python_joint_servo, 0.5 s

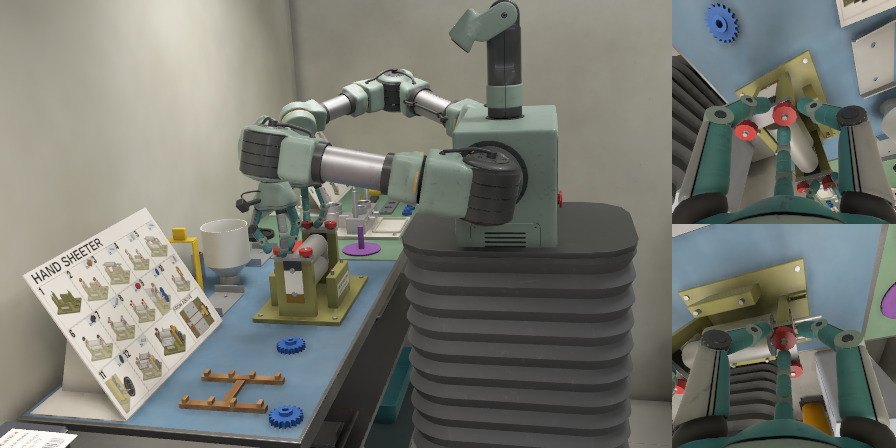R joints 110 45 -111 101 -107 96 -24, 504 -255 166, 0 0 -100, -68 -73 0, 36, tips 0 -26 146, 23 13 146, -23 13 146. L joints 101 4 -98 81 -110 101 47, 503 -54 168, 0 0 -100, 100 4 0, 36, tips 0 26 146, 23 -13 146, -22 -13 147. Torso joints 388. Base. Camera -51 1418 669, 27 -92 -28, -96 -26 -7
right.servo_j([1.913, 0.779, -1.945, 1.756, -1.867, 1.683, -0.421])
right.gripper.move(0.036)
right.move_thumb(0.000, -0.026, 0.146)
right.move_index(0.023, 0.013, 0.146)
right.move_middle(-0.023, 0.013, 0.146)
left.servo_j([1.763, 0.062, -1.714, 1.411, -1.913, 1.770, 0.813])
left.gripper.move(0.036)
left.move_thumb(0.000, 0.026, 0.146)
left.move_index(0.023, -0.013, 0.146)
left.move_middle(-0.022, -0.013, 0.147)
torso.move(0.388)
base.move(0.000, 0.000, 0.000)

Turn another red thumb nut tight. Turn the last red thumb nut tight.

right.servo_j([1.962, 0.763, -2.021, 1.757, -1.811, 1.623, -1.575])
right.gripper.move(0.037)
right.move_thumb(0.000, -0.026, 0.147)
left.servo_j([1.705, 0.065, -1.628, 1.406, -2.032, 1.871, 1.953])
left.move_thumb(0.000, 0.025, 0.146)
left.move_index(0.022, -0.013, 0.146)
left.move_middle(-0.022, -0.013, 0.146)
